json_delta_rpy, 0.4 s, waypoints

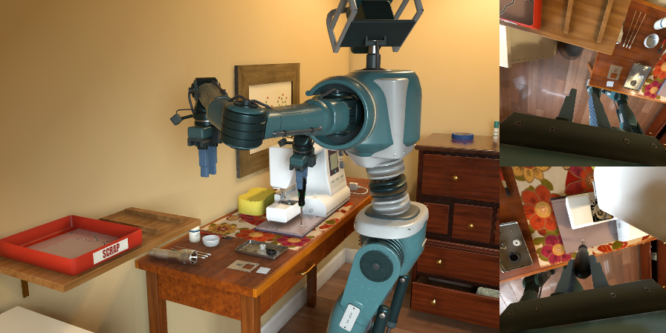R 315 -180 953, 12 -24 -96, 0 -97 24, 25. L 358 328 1095, 1 0 -100, 1 -100 0, 24. Base. Camera -365 1397 1382, 48 -85 -21, -87 -49 -2

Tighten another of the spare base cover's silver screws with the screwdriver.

{"right": {"position": {"x": -0.5, "y": -2.7, "z": -1.8}, "rotation": {"roll": 10.9, "pitch": -7.9, "yaw": -51.3}, "grip": 0.00}, "left": {"position": {"x": 0.6, "y": -0.2, "z": 0.5}, "grip": 0.23}, "base": {"forward": -0.5, "left": -0.2, "turn_left": 0.0}}
